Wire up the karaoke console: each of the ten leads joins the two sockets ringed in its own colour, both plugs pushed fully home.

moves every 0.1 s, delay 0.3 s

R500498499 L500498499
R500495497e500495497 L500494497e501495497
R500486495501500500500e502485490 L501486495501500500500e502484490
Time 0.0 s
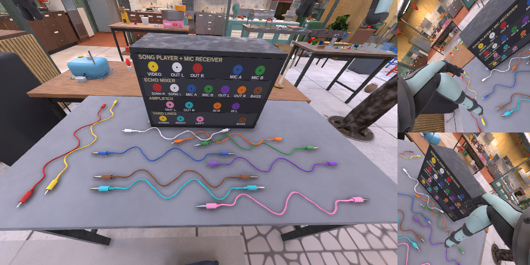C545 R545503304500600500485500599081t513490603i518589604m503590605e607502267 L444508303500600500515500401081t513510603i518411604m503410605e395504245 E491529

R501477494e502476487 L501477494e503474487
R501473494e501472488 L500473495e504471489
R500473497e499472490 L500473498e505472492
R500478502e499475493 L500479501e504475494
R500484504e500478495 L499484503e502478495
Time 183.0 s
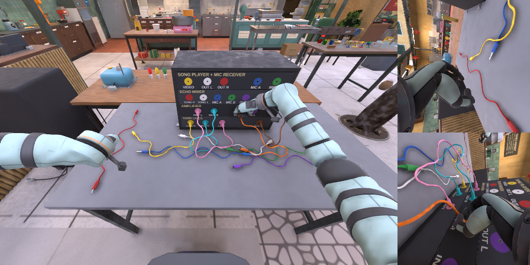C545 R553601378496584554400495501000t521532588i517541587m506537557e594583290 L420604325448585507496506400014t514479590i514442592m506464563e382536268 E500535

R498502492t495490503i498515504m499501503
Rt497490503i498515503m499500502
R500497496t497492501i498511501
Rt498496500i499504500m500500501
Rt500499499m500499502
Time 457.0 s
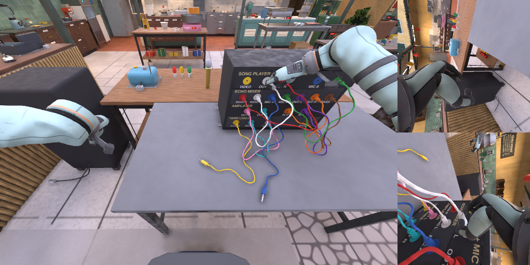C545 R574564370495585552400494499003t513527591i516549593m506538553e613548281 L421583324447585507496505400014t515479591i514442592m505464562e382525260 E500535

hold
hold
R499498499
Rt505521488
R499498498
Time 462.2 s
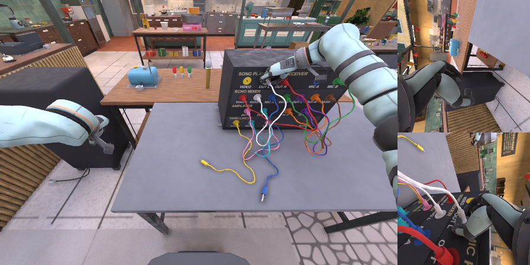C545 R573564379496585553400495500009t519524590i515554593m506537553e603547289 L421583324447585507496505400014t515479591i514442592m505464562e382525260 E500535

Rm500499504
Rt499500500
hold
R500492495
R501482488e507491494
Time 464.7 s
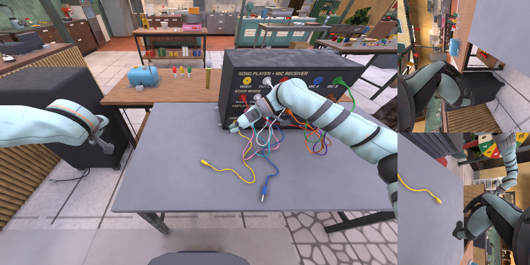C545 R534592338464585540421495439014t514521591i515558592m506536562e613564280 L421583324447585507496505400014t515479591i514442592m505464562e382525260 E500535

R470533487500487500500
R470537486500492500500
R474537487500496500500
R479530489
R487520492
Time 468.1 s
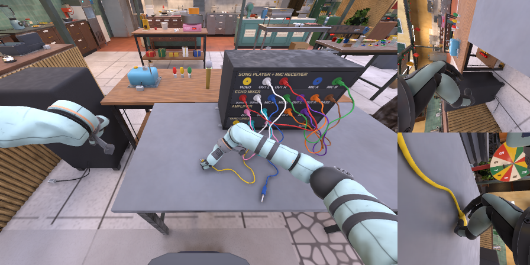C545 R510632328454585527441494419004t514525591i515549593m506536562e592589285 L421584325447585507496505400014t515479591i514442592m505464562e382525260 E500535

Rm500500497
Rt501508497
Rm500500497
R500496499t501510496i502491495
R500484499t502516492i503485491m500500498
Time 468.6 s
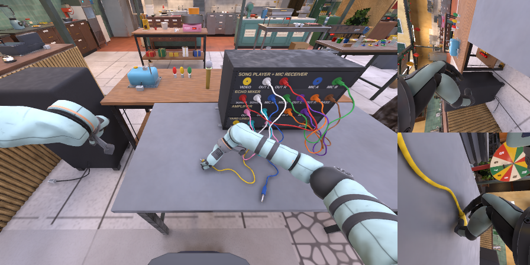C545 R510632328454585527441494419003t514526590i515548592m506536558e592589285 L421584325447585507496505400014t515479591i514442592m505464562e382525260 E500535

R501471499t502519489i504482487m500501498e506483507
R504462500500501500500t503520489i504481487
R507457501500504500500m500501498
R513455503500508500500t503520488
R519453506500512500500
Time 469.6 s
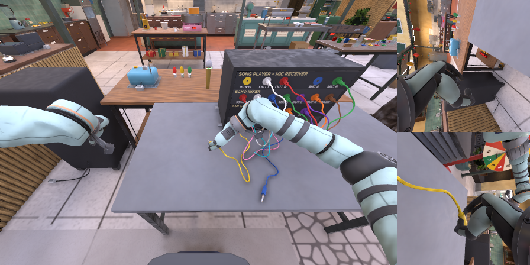C545 R518602331461585535428495431004t515527591i515548592m506537553e604572285 L421584324447585507496505400014t515479591i514442592m505464562e382525260 E500535

R525457513500516500500
R527461517500517500500
R528466522500517500500
R528473527500518500500
R528478530500518500500
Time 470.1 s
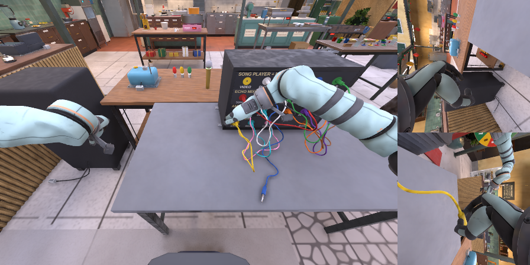C545 R532577337472585545411495456003t515527591i515548592m506537553e614556280 L421584325447585507496505400014t515479591i514442592m505464562e382525260 E500535

R527482533500518500500
R525486534501517500500
R518493533501512499500
R510500530501506499500
R503504528
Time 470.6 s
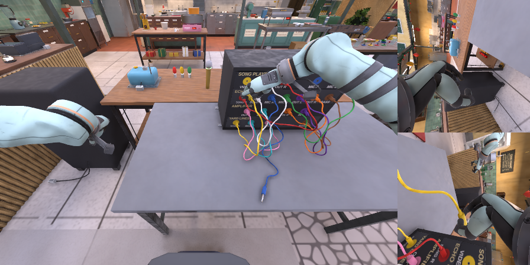C545 R548564353489585551401494488003t515527591i515548592m506537553e615548279 L421584325447585507496505400014t515479591i514442592m505464562e382525260 E500535

R500506523501501500500
R499504513
hold
hold
hold
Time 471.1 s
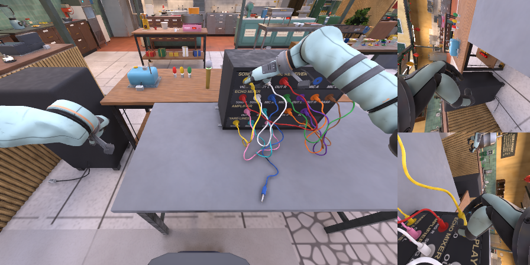C545 R554564370495585553400494500003t515527591i515548592m506537553e608548286 L421584324447585507496505400014t515479591i514442592m505464562e382525260 E500535

hold
hold
R499499499
hold
hold
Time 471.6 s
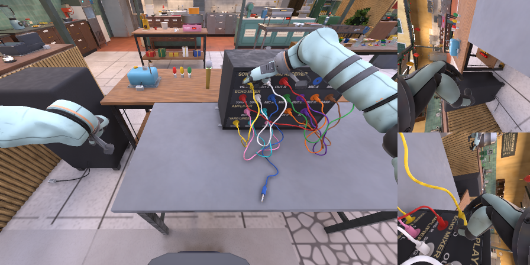C545 R554564371495585553400494500003t515527591i515548592m506537553e607548287 L421583324447585507496505400014t515479591i514442592m505464562e382525260 E500535

hold
R500499498
R499499500
R498498502
R498498503
R498498503
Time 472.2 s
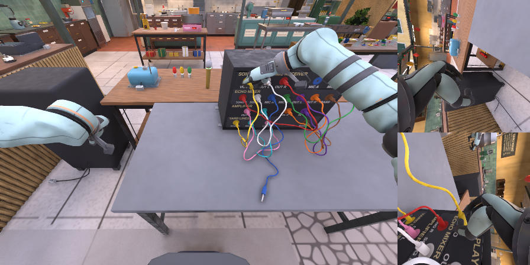C545 R553564371495585553400494500003t515527591i515548592m506537553e607548286 L421584324447585507496505400014t515479591i514442592m505464562e382525260 E500535

R498498504
R499498504
R499498503
R500498502
R501498501
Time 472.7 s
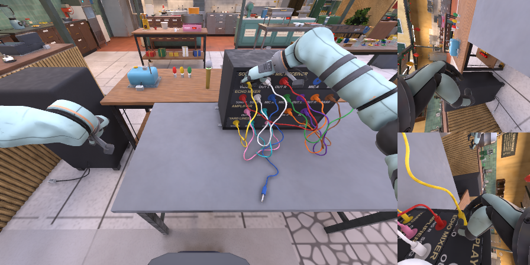C545 R552564373495585553400494500003t515527591i515548592m506537553e604548288 L421584324447585507496505400014t515479591i514442592m505464562e382525260 E500535

R501498500
hold
hold
R501498501
R502498502t502523484i505478482
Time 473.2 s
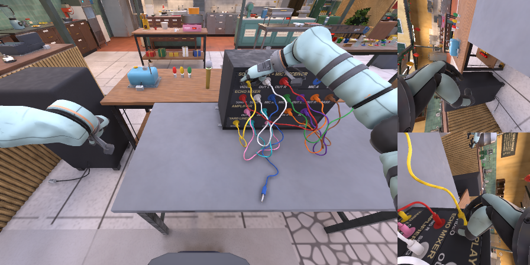C545 R552564375495585553400494500003t515527591i515548592m506537553e603548290 L421584324447585507496505400014t515479591i514442592m505464562e382525260 E500535

R502499503t502524484
R502499504i505477481
R502499505i505477481
R501499506
R501498505
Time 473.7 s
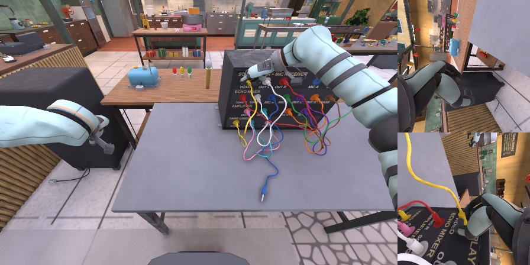C545 R553564376495585553400495500003t516527590i516548592m506537553e602548290 L421584325447585507496505400014t515479591i514442592m505464562e382525260 E500535

R502498505
R502499506
R502499507
R502498508
R502498508
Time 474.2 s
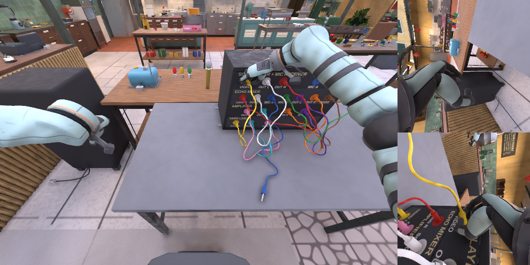C545 R553564378495585553400495500002t516528590i516548593m506537553e600548292 L421583325447585507496505400014t515479591i514442592m505464562e382525261 E500535

R503498507500501500500
R503498509
hold
hold
hold
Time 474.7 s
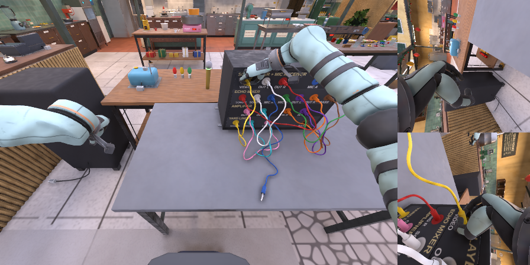C545 R553564380495585553400495500002t517528590i516548593m506537553e597548294 L421583325447585507496505400014t515479591i514442592m505464562e382525262 E500535

hold
R502498503t499512494i502486492
R502498499t499500500i500499500e505496497
R502498498t500499500i500501500
Rt500498500i500502500
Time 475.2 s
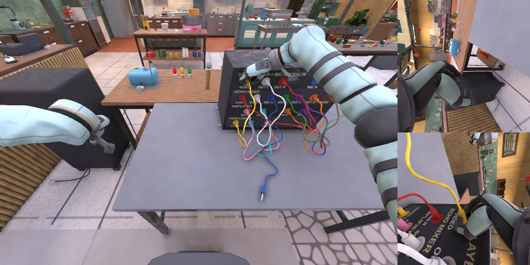C545 R553564381496585553400495499002t519528589i516548593m506537553e597548295 L421583326447585507496505400014t515479591i514442592m505464562e382525262 E500535

Rt500498500
R500498498t500497500i500502499
Rt498492501i499509498m500499503
Rt497494501m500500505
Rt497497500i499505499m500500505
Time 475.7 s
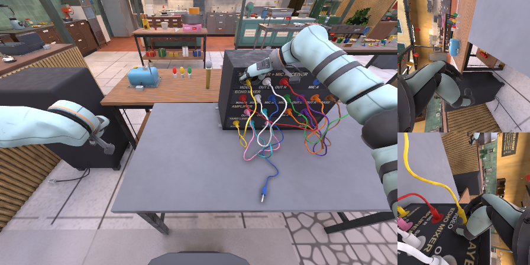C545 R553564379496585553400495500006t519526589i516551593m506537553e599547292 L421584325447585507496505400014t515479591i514442592m505464562e382525260 E500535

R500495496t497500500m500500505 L495498498
R501485490t498501500m499500505 L483498494
R501478481500502500500 L471498490
R500478470500506500500 L460498487
R500483462500511500500m500500501 L454498485
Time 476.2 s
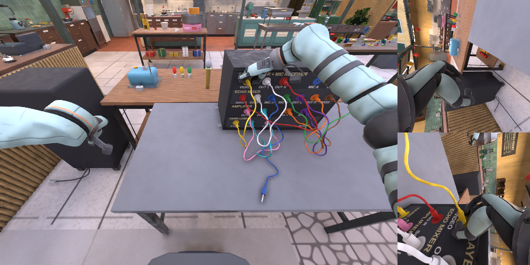C545 R553563378496585553400495500015t515521590i515559591m506537559e599547291 L419584324447585507496505400014t515479591i514442592m505464562e381525259 E500535

R501489458500515500500 L453498485500499500500
R504496460500517501500 L456498487
R507503467499517501500 L465499490
R510508475499517500500 L476499493
R513511481499517500500 L489498497
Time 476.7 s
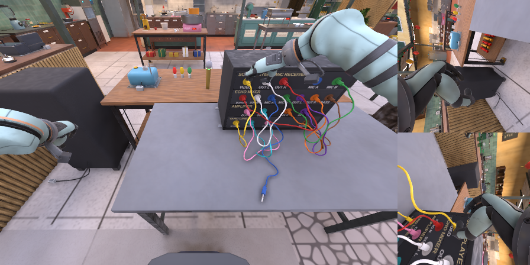C545 R554554361507584554402495520014t514521590i515558591m505537562e613541281 L396584318447585506496505400014t515479591i514442592m505464562e373529237 E500535

R515513484499518500500
R516513485499518501500
R516513484500517501500 L501498499501500500500
R515513484500517500500
R515513484499518499500e504495491
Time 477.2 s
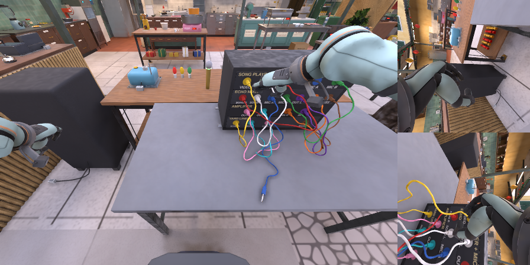C545 R561560349524585548414495551014t514521590i515558591m505537562e623537268 L387584316447585506496505400014t515479591i514442592m505464562e372531227 E500535

R515513485499518500500
R515513485500518500500
R515513485500518500500
R515513485500518500500
R516513484500518500500
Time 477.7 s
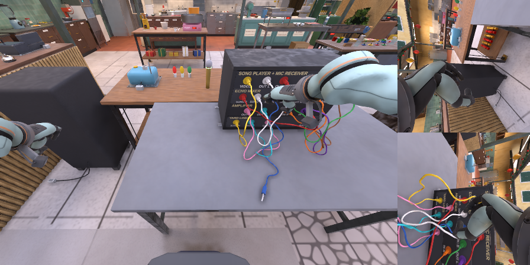C545 R570568340538585537436495577014t514521590i515558591m505537562e626534261 L387583315447585507496506400014t515479591i514442592m505464562e372531226 E500535

R516513485500518500500
R515513485500518500500
R515513485500518500500
R515513485500518500500
R514512486499516500500
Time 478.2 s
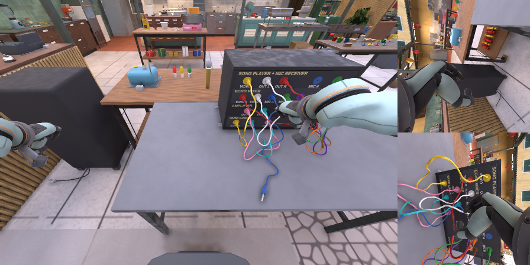C545 R578576332548585523465494594014t514521590i515558591m505537562e628535259 L387583316447585507496506400014t515479591i514442592m505464562e372531226 E500535

R512510489499513500500
R509507492500510500500
R504502495
hold
hold
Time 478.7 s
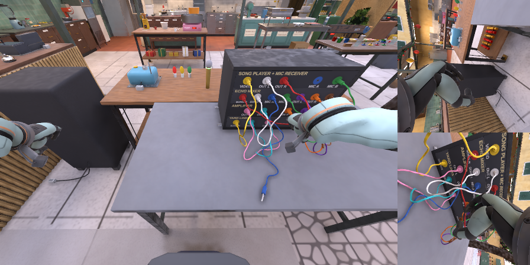C545 R586583325552585508494494600014t514521590i515558591m505537562e628536259 L387583316447585507496506400014t515479591i514442592m505464562e372531226 E500535

hold
B500499500
B500495500
R501499499 B500489500
B500481500
B500474500
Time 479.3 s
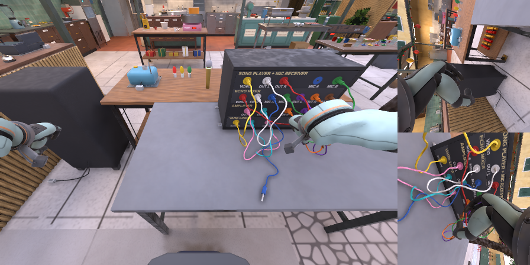C545 R586583324553585507496494600014t514521590i515558591m505537562e628536259 L387583316447585507496506400014t515479591i514442592m505464562e372531226 E500535

B500468500
B500462500
B500456500
B500451500
B500447500
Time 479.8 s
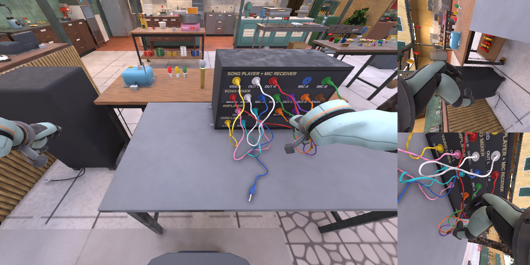C545 R587583324553585507496494600014t514521590i515558591m505537562e626536259 L387583316447585507496506400014t515479591i514442592m505464562e370531227 E500535

B500443500
B500438500
B500435500
B500433500
B500430500
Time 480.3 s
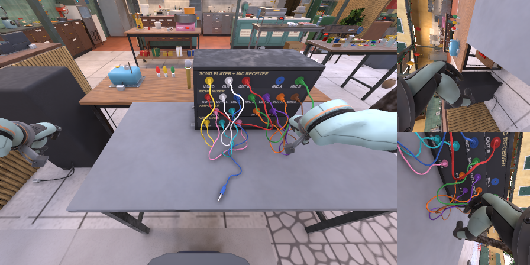C545 R587583324553585507496494600014t514521590i515558591m505537562e625536259 L387583316447585507496506400014t515479591i514442592m505464562e369531227 E500535

B500429500
B500429500
B500429500
B500429500
B500431500
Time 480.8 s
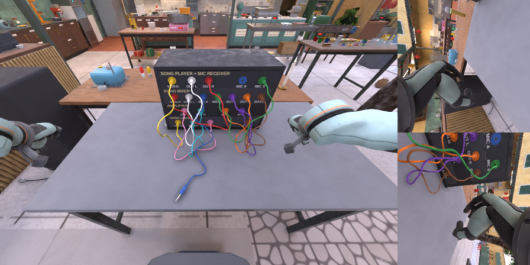C545 R586583324553585507496494600014t514521590i515558591m505537562e624536259 L387583316447585507496506400014t515479591i514442592m505464562e368531226 E500535

B500433500
B500435500
B500439500
B500443500
B500448499
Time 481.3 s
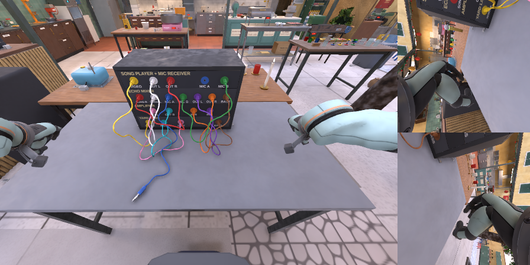C545 R586583324552585507496494600014t514521590i515558591m505537562e624536259 L387583316447585507496506400014t515479591i514442592m505464562e368531226 E500535

B500453500
B500458500
B499463500
B499470500
B500476500
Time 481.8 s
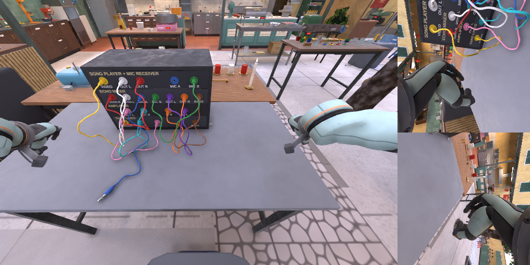C545 R586584324552585507496494600014t514521590i515558591m505537562e625536259 L387583316447585507496506400014t515479591i514442592m505464562e369531226 E500535

B501483500
B500490500
hold
hold
hold
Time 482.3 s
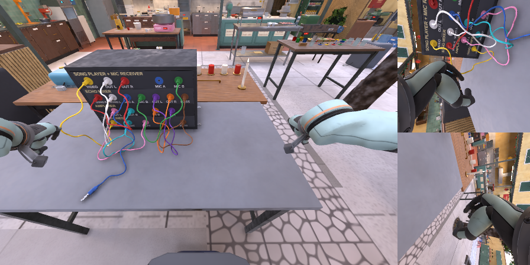C545 R586584324552585507496494600014t514521590i515558591m505537562e626536259 L386583316447585507496506400014t515479591i514442592m505464562e370531227 E500535

hold
hold
L502499499500499500500
L503502497500494500500
L504506495500489500500
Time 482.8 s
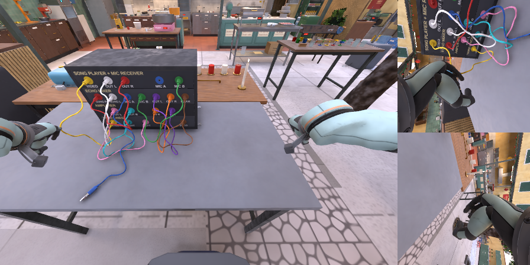C545 R586583324553585507496494600014t514521590i515558591m505537562e628536259 L387583316447585507496506400014t515479591i514442592m505464562e372531227 E500535

L506510494500485500500
L507512493500482500500
L508513493500481500500
L508513493500481500500
L507512493500481501500
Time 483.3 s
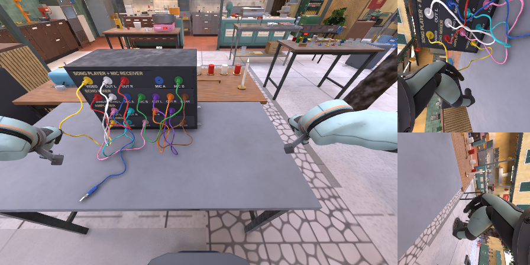C545 R586583324553585507496494600014t514521590i515558591m505537562e628536259 L389587313447585497515506401014t515479591i514442592m505464562e372530232 E500535

L507512493500481500500
L507513493500481500500
L507513493499481500500
L507513493499481500500
L507513493500481500500e512499527
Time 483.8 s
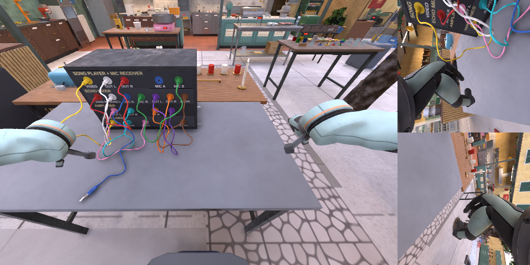C545 R586583324553585507496494600014t514521590i515558591m505537562e628536259 L393595309452585478549506413014t515479591i514442592m505464562e375530248 E500535

L507513492500480500500e514496526
L508515491500481500500e514499525
L511526489500485500500
L513537486500490500500
L512538486501495500500
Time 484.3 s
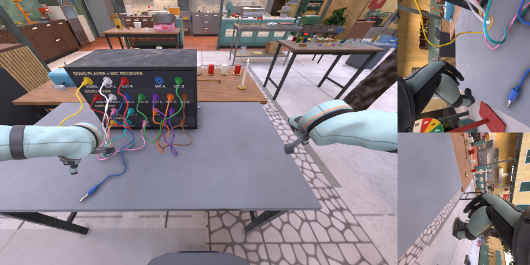C545 R586583324553585507496494600014t514521590i515558591m505537562e628536259 L397603305463584462577505436014t515479591i514442592m505464562e381530262 E500535

L510530489
L506516493500500499500
hold
hold
hold
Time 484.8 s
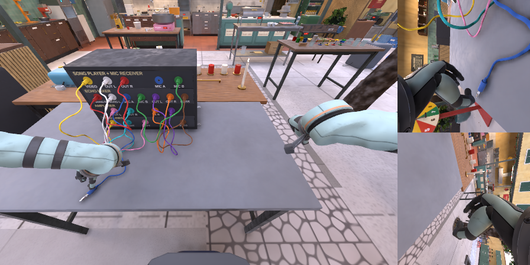C545 R586583324553585507496494600014t514521590i515558591m505537562e628536259 L403621299467584457584506447014t515479591i514442592m505464562e387537274 E500535

L498510498500499500500
L497521497500498500500
L498523498
L499519499
L500510499
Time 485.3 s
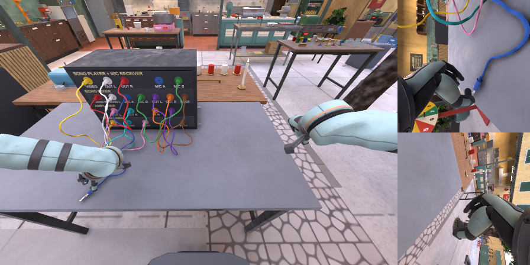C545 R586583324553585507496494600014t514521590i515558591m505537562e628536259 L402625298468584457585505448014t515479591i514442592m505464562e387539275 E500535

hold
hold
Lt500497500i501503500
Lt500495500i501505500
hold
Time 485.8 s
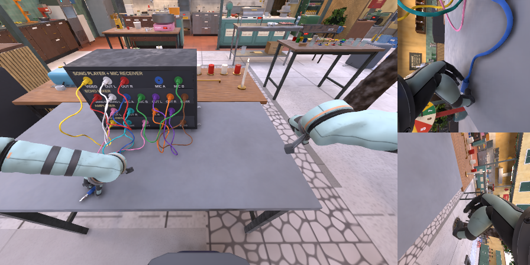C545 R586583324553585507496494600014t514521590i515558591m505537562e628536259 L402632298469584456585505448014t515479591i514442592m505464562e389544278 E500535

Li500505500
Li500505500
Lt500499500i500505500
Lt500498500i501505500
Lt500501499i500501499
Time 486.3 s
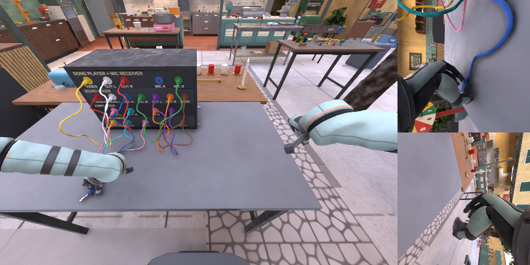C545 R586583324553585507496494600014t514521590i515558591m505537562e628536259 L402632298469584457585505448006t515474591i515448592m505464562e389544278 E500535

Lt500498498i501503498m500500499
Lt500495497i501505496m500500497
Lt501493497i501506497
Li501506497m500500497
Lt501493497i501507497m500500497
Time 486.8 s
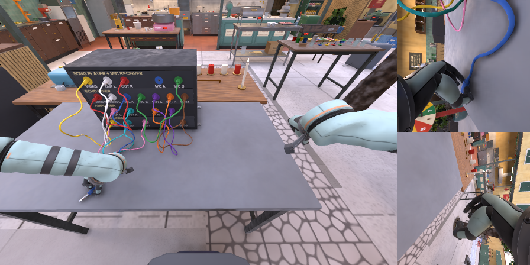C545 R586583324553585507496494600014t514521590i515558591m505537562e628536259 L402632298469584457585505448005t515474590i515451591m505464562e389544278 E500535

hold
Lt501492497m500500497
L500496499t501490496i502509495
L500484499t502484492i503515491m500500498
L500470500t502481489i504518488m500499498
